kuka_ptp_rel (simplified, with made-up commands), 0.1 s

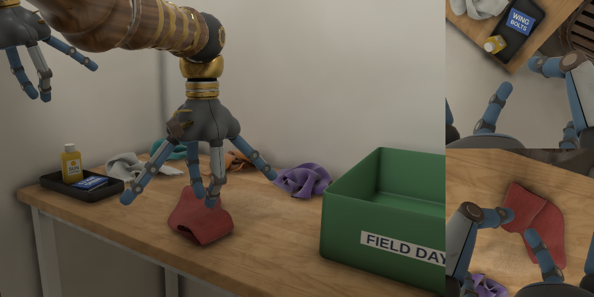R joints 12 -20 -25 104 -9 -87 -43, 363 -111 85, -2 -2 -100, 56 83 -3, 30, tips 0 -25 179, 144 0 159, 0 24 178, -146 0 157. L joints -3 -38 11 139 9 -86 75, 319 301 257, 26 0 -97, -17 -98 -4, 41, tips 0 30 179, 146 0 158, 0 -30 179, -144 0 160. Torso joints 691. Base. Camera -181 -481 339, 83 50 -25, 52 -86 0

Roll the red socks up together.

R: PTP_REL {A1 -1.07, A2 -1.21, A3 2.33, A4 0.87, A5 2.13, A6 2.01, A7 -1.40}
R: GRIP(29.6)
L: PTP_REL {A1 0.00, A2 -0.01, A3 -0.01, A4 -0.14, A5 -0.01, A6 0.14, A7 -0.01}
L: GRIP(40.4)
SET_torso({t1 1.0})
